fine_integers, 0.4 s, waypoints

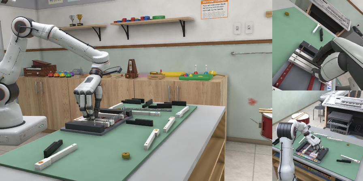R 566 -63 69, 3 -6 -100, -26 -97 5, 18, tips 21 46 176, 34 86 178, 9 85 178, -15 61 80, -31 59 73. Base. Camera 999 -1211 387, -19 97 -17, 98 18 -4
56576,-6331,6905,30611,-3971,595,1823,2134,4609,17618,3354,8588,17820,942,8536,17836,-1460,6091,7953,-3129,5943,7253,0,0,0

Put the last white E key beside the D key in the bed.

56572,-6279,7428,30606,-3968,599,1838,2134,4709,17618,3359,8630,17832,940,8704,17833,-1325,5691,8782,-3109,5667,8000,-1,0,0
